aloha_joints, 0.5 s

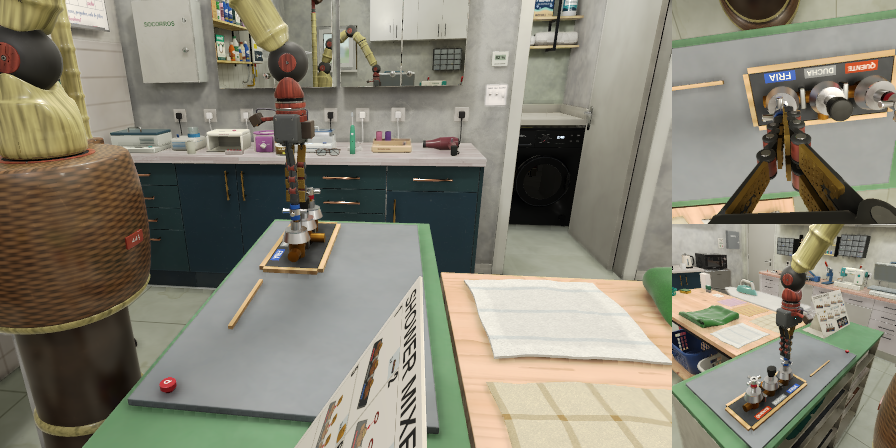R joints -11 19 32 98 0 30 16, 546 100 1048, 0 0 -100, 7 100 0, 0. Torso joints 411. Base. Camera 778 -817 1307, -14 93 -33, 99 14 -2
[-0.192, 0.330, 0.559, 1.718, -0.008, 0.526, 0.271, 0.00, 0.411, 0.000, 0.000, 0.000]

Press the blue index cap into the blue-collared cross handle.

[-0.196, 0.334, 0.563, 1.717, -0.008, 0.519, 0.276, 0.00, 0.411, 0.000, 0.000, 0.000]
